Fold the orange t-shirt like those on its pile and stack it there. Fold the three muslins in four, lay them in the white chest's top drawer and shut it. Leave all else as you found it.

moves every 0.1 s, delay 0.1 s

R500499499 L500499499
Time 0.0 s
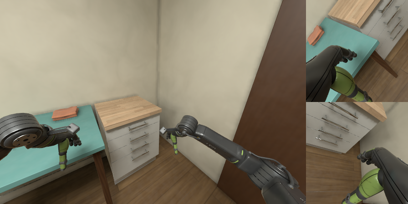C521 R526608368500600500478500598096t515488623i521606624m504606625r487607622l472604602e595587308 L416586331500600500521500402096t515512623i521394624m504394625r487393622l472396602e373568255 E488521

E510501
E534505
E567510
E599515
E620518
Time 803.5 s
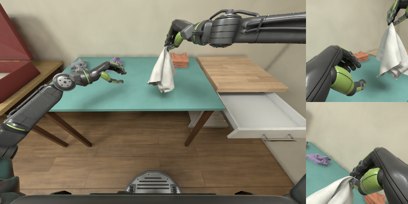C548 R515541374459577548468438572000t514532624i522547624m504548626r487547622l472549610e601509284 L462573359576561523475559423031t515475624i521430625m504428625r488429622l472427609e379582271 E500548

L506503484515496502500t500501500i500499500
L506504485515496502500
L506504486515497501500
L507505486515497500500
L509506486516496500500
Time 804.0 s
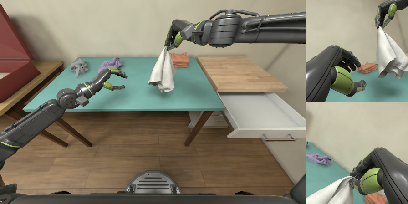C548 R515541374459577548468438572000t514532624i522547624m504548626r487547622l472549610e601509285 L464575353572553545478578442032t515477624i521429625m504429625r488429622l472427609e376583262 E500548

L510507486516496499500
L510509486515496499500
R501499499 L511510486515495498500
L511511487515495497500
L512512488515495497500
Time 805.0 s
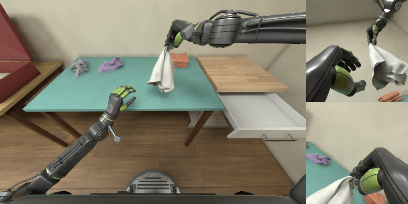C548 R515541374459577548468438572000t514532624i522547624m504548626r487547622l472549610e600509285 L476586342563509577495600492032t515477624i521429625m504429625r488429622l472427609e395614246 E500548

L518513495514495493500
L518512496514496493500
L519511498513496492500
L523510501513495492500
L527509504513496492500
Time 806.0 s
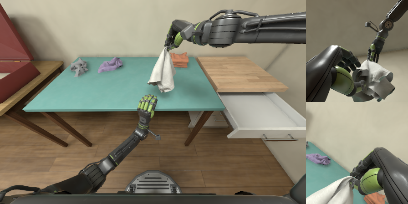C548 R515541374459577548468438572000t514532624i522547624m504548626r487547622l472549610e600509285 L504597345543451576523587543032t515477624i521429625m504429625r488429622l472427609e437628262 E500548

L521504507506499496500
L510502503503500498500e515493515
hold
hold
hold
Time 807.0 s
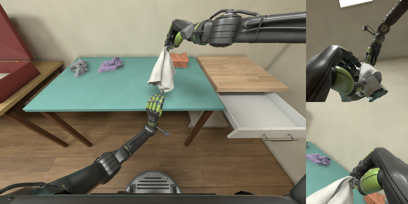C548 R515541374459577548468438572000t514532624i522547624m504548626r487547622l472549610e600508284 L511598348539443572527582551032t515477624i521429625m504429625r488429622l472427609e452624272 E500548

hold
hold
hold
L500497500
L501495502e500497506
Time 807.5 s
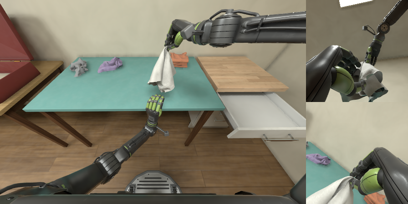C548 R515541374459577548468438572000t514532624i522547624m504548626r487547622l472549610e600508284 L511598348539443572527582550032t515477624i521429625m504429625r488429622l472427609e452624273 E500548

L502494504e500495510
L503494506e501495510
L503493506e502495510
L504492506e502495510
L503493506e502495509
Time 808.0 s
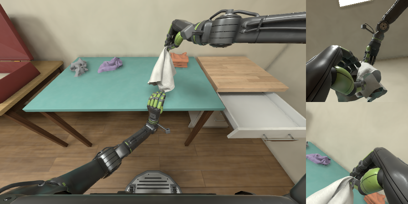C548 R515541374459577548468438572000t514532624i522547624m504548626r487547622l472549610e600509284 L513595351539443572527582551032t515477624i521429625m504429625r488429622l472427609e452622277 E500548

L504493506e503494509
L504493506e504493509
L504493506e503494509
L503493506e503494509
L503493505e503494509
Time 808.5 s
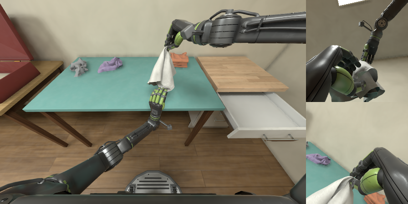C548 R515541374459577548468438572000t514532624i522547624m504548626r487547622l472549610e600508284 L516592355539443572527582551032t515477624i521429625m504429625r488429622l472427609e453618282 E500548

L502494504e502494508
L501496503e501496506
L500497501e501498504
hold
hold
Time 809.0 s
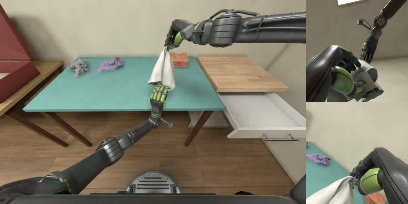C548 R515541374459577548468438572000t514532624i522547624m504548626r487547622l472549610e600508284 L517590357539443572527582550032t515477624i521429625m504429625r488429622l472427609e454616285 E500548

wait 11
Lt500497500i500504500m500503500r500504500l500504500
Lt500496500i500505500m500505500r500505500l500505500
Lt500496500i500505500r500505500l500505500
Lt500496500i500505500m500505500r500505500l500505500
Lt500496500i500505500m500505500r500505500l500505500
Lt500496500i500505500m500505500r500505500l501506500
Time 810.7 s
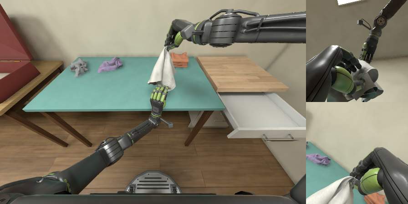C548 R515541374459577548468438572000t514532624i522547624m504548626r487547622l472549610e600508284 L517590357539443572527582550023t515473624i521435625m504435625r488434622l472433609e454616285 E500548

Lt500496500i500505500m500505500r500505500l501506500
Lt500496500i500505500m500505500r500505500l500506500
Lt500496500i500505500m500505500r500505500l500505500
Lt500496500i500506500m500505500r500506500l500505500
Lt500496500i500506500m500505500r500506500l500506500
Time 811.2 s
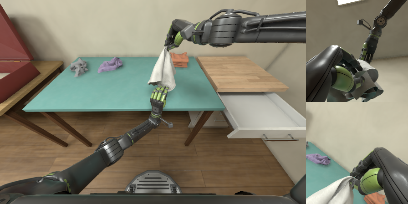C548 R515541374459577548468438572000t514532624i522547624m504548626r487547622l472549610e600508284 L517590357539443572527582550009t515467624i521442626m504442625r488442622l472442609e454616285 E500548

Lt499496500i500506500m500505500r500506500l500506500
Lt499496500i500506499m500505500r500506500l500506500
Lt500496500i500506498m500505500r500505500
Lt500495500m500505500
Lt500494500
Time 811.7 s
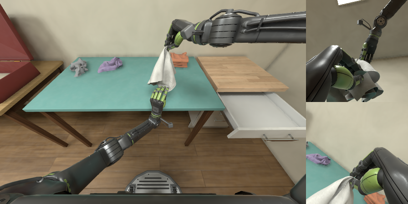C548 R515541374459577548468438572000t514532624i522547624m504548626r487547622l472549610e600508284 L517590357539443572527582550000t515462625i521450626m504449626r487451622l472450610e454616285 E500548

Lt501492499
Lt501491497i499503499m500504498
Lt502484495i499507498m501506497
Lt503479492i498511496m501508496
Lt503479492
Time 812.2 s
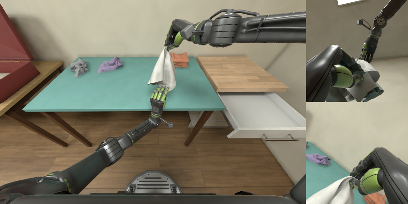C548 R515541374459577548468438572000t514532624i522547624m504548626r487547622l472549610e600508284 L517590357539443572527582550000t514461625i522450626m504450627r487453622l472451609e454616285 E500548

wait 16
L499498499
hold
hold
hold
R500499499 L496495497498499501500
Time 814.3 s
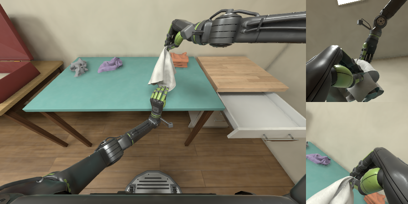C548 R515541374459577548468438572000t514532624i522547624m504548626r487547622l472549610e600508284 L517590357539443572527582550000t514461625i521451625m504450627r487453622l472451609e454616285 E500548

R502500500 L492490495494500503500
R504501501500500499500 L488486493491500505500
R505502502 L486482493490500506500
R505502502 L485481493489501506500
R506503502 L486481494488502506500
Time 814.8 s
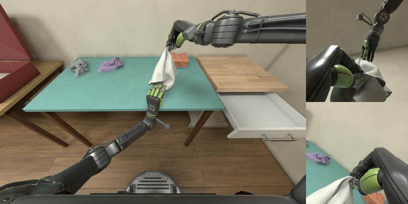C548 R517542375460578548468438572000t514532624i522547624m504548626r487547622l472549610e601509284 L512584355543458580520591538000t514461625i521450625m504450627r487453622l472451609e440621279 E500548

R505503502 L486481496489502506500
R503503502 L485481496489501506500
R502503502 L484481497488501507500
R501503501 L484481498488502507500e482501487
R499504501 L483481500489502506500
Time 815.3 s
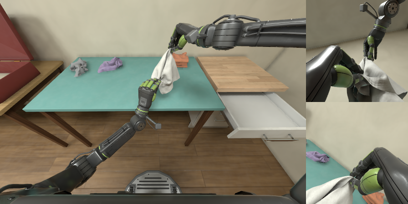C548 R520544376460578548468439572000t514532624i522547624m504548626r487547622l472549610e602511285 L505575354550483585508599515000t514460625i521450625m504450627r487453622l472451609e426623270 E500548

R499505502 L483482501488502506500
R499505502499500501500 L484483502489502506500
R499505501499499501500 L486483502491502505500
R499505501500499501500 L484483504490502505500e575515478
R500506501500499502500 L481484506488502506500e574505492
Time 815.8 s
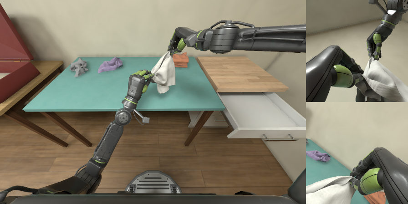C548 R520547378459578547468439572000t514532624i522547624m504548626r487547622l472549610e603513286 L497567355553504584498600497000t514460625i521450625m504450627r487453622l472451609e434628260 E500548

R500507502499499502500 L480486508486502506500e544494512
R498506502499498502500 L480484510486502505500e515490526
R496506502 L481482510487501505500e498488534
R497507502500498502500 L483480509488501504500e488486537
R498506501499498502500 L486478509488502503500e482483539
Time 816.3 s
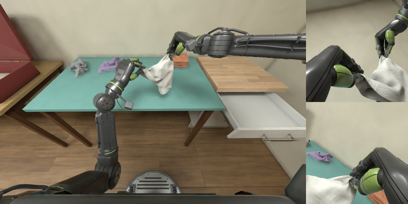C548 R519552379455577545468439572000t514532624i522547624m504548626r487547622l472549610e603518289 L486559360555531578487595471000t515460625i521450626m504450627r487453622l472451609e453626267 E500548

R499505501499498502500 L489477509489502503500e479479539
R497504501499498502500 L491477508490501503500e476476537
R496504501499498502500 L492476508490501503500e474473537
R494503501498497503500 L492474508490501502500t502480492e474469535
R494504501498496503500 L492473508490501502500e475465533
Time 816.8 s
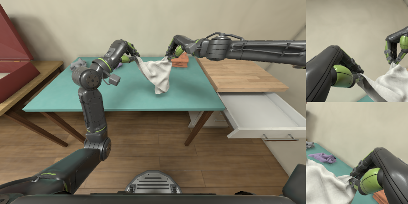C548 R517555380450576541467439572000t514532624i522547624m504548626r487547622l472549610e604522291 L481547364555550567480586453000t515460625i521450626m504450627r487453622l472451609e441614288 E500548

R493504502497496503500 L493471508491501502500e473462530
R492504502497496503500 L494470508491501501500e470459526
R491502501497495503500 L495470509491501501500e477458523
R491503501496495503500 L495469509492501500500
R493502501497496502500 L497472507493501500500
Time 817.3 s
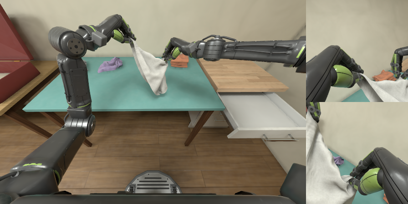C548 R513558381442575532465442573000t514532624i522547624m504548626r487547622l472549610e601522294 L478532369555562556477575438000t515460625i521450626m504450627r487453622l472451609e427593304 E500548

R495501501498497502500 L499479505495500500500
R497500499499498501500 L500487503498500500500
R498499499
R499498499 L499497499500500500500
hold
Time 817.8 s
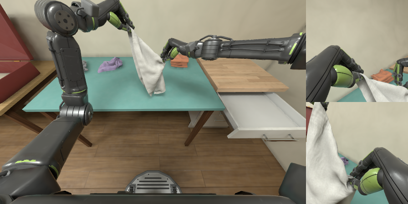C548 R511558382439575527463443573000t514532624i522547624m504548626r487547622l472549610e597520295 L478525372555566551476571434000t515459625i521449626m504450627r487453622l472451609e427581309 E500548

L500499498
hold
hold
Rt503514495i499494497m500496498r500502500l500502500
Rt502505498i499506501m500507500r499511501l499509501
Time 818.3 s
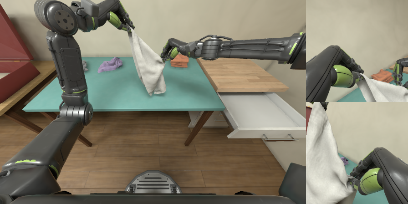C548 R511558382439575527463443573000t514532624i522547624m504548626r487547622l472549610e597520295 L478525371555566551476571434000t515459625i521449626m504450627r487453622l472451609e427581309 E500548

Rt501494500i500519501m500516500r500520500l499519501
Rt501490501i500521501m500520501r500524501l500521500
Rt500488501i500518500m500514499r501514500l501512499
Rt500493501m500510500r501506499l502506499
Rt500498500i499503500m500504499l501504499
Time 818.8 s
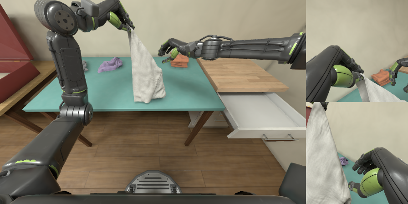C548 R511558382439575527463443573030t515524624i522569626m504567625r487571623l472569610e597520295 L478525371555566551476571434000t515459625i521449626m504450627r487453622l472451609e427581309 E500548

hold
hold
hold
hold
hold
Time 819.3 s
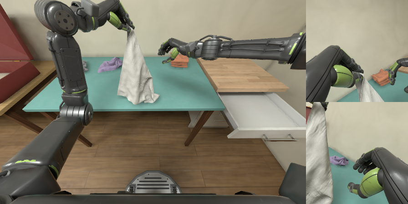C548 R511558382439575527463443573033t515523624i521571626m504570625r488571621l473573609e597520295 L478525371555566551476571434000t515459625i521449626m504450627r487453622l472451609e427581309 E500548

hold
hold
R503499498500499501500 L501495501
R507499498 L502491503500501501500
R512499497 L502486503499501501500
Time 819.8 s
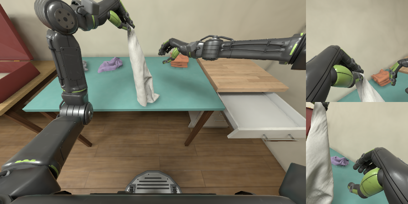C548 R512558382439574527463443573033t515523624i521571626m504570625r488571621l473573609e598520295 L478524372555566551476571434000t515459625i521449626m504450627r487453622l472451609e427580310 E500548

R516497496 L502483502498501500500
R519497494 L502482501498501499500
R520497492 L501481501499501499500
R520497491 L501481501499501499500
R519497491 L501482501e497483503
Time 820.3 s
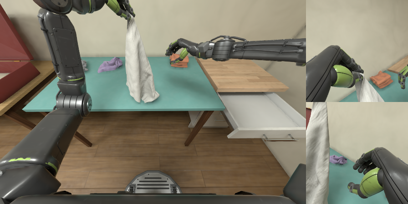C548 R521558380438574527463443573033t515523624i521571626m504570625r488571621l473573609e602519290 L479516374556568548475569432000t515459625i521449626m504450627r487453622l472451609e429571313 E500548

R517499491500500500500 L501482501499500500500e492480502
R516500491501500500500 L500482502e494479502
R515501489503500500500 L501482502499500500500
R515503488504501500500 L501481502499500500500
R515506487505502501500 L502481502499500500500
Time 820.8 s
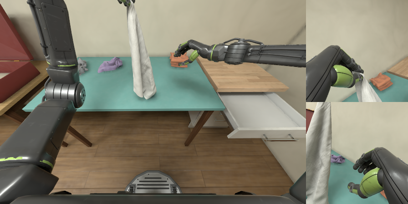C548 R531558374438573529463440571033t515523624i521571626m504570625r488571621l473573609e610520284 L480505375556569546474567430000t515459625i521449626m504450627r487453622l472451609e427560314 E500548

R515507487506502501500 L503482502498500500500
R514508486507502501500 L503482502e502478501
R512508485507502501500 L502482502499500501500e495478498
R509507488506502500500 L500486501
R506504491505501500500 L499490500
